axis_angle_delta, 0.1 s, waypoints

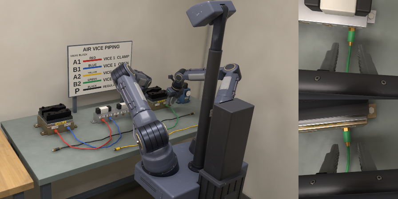R 597 -361 58, 36 -1 -93, -2 -100 1, 32. L 596 -76 65, 35 1 -94, 1 -100 0, 32. Base. Camera -858 959 861, 73 -57 -38, -59 -80 7

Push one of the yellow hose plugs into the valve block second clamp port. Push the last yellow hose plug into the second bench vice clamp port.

right position: -1.3 0.0 1.5; rotation: 0.54 0.08 0.84 0.9
left position: -1.7 0.7 1.9; rotation: 0.20 0.04 -0.98 1.0
base: 0.0 0.0 0.0
